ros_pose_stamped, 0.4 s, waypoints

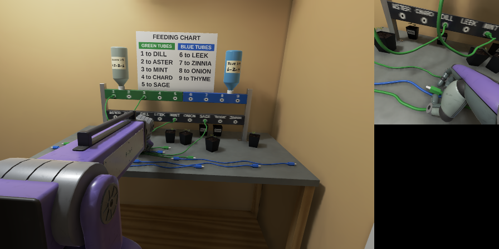R 595 298 -3, -13 42 -90, 98 17 -7, 8, tips 18 29 104, 18 66 104, 6 36 87, -8 31 78, -18 32 70. Base. Camera -89 -281 402, 87 40 -28, 42 -91 3
pose: {position: {x: 0.5946, y: 0.2980, z: -0.0025}, orientation: {x: -0.635, y: -0.739, z: -0.119, w: 0.193}}
gripper: {position: 0.0076}
thumb: {thumb_x: 0.0179, thumb_y: 0.0286, thumb_z: 0.1037}
index: {index_x: 0.0181, index_y: 0.0664, index_z: 0.1042}
middle: {middle_x: 0.0064, middle_y: 0.0359, middle_z: 0.0867}
ring: {ring_x: -0.0083, ring_y: 0.0310, ring_z: 0.0785}
little: {little_x: -0.0182, little_y: 0.0321, little_z: 0.0704}
base: {forward: 0.0000, left: 0.0000, turn_left: 0.000}

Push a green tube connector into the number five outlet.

pose: {position: {x: 0.5941, y: 0.2981, z: -0.0039}, orientation: {x: -0.635, y: -0.738, z: -0.118, w: 0.194}}
gripper: {position: 0.0000}
thumb: {thumb_x: 0.0171, thumb_y: 0.0340, thumb_z: 0.1041}
index: {index_x: 0.0187, index_y: 0.0587, index_z: 0.1040}
middle: {middle_x: 0.0063, middle_y: 0.0352, middle_z: 0.0864}
ring: {ring_x: -0.0083, ring_y: 0.0310, ring_z: 0.0778}
little: {little_x: -0.0179, little_y: 0.0322, little_z: 0.0706}
base: {forward: -0.0001, left: -0.0003, turn_left: 0.000}
